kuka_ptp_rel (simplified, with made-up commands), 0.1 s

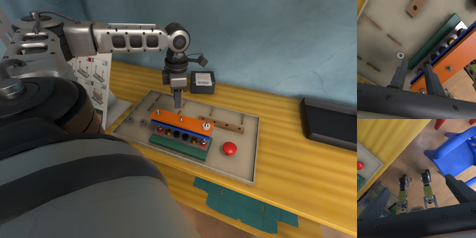R joints 115 31 -91 102 -66 97 -107, 393 -91 332, 0 0 -100, 0 -100 0, 110. L joints 89 87 -94 109 88 -85 -9, 358 431 150, 0 0 -100, -51 -86 0, 33. Torso joints 412. Base. Head 53 45. Camera 89 65 508, 43 57 -70, 80 -60 0

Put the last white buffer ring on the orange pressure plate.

L: PTP_REL {A1 -1.34, A2 0.63, A3 -0.60, A4 -2.50, A5 -0.06, A6 2.12, A7 0.68}
L: GRIP(37.4)
